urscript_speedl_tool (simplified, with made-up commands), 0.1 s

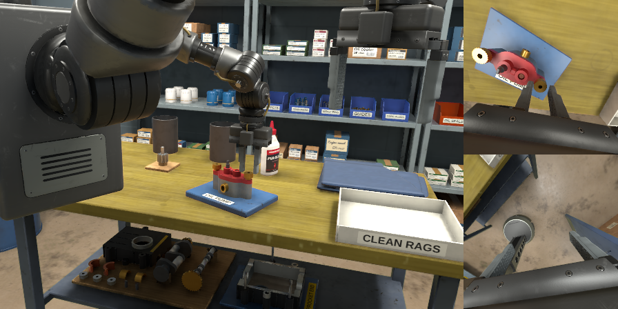R 191 75 501, 0 100 0, 71 0 -71, 110. L 59 342 1044, -1 100 0, 93 0 -37, 30. Camera 1422, 1 28 96, 100 -3 0

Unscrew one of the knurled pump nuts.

right: speedl(in_tool([0.000, 0.000, 0.000, 0.00, 0.00, 0.00]), a=5)
right: rq_move(0)
left: speedl(in_tool([0.007, 0.002, 0.029, 0.00, 0.00, 0.27]), a=5)
left: rq_move(185)
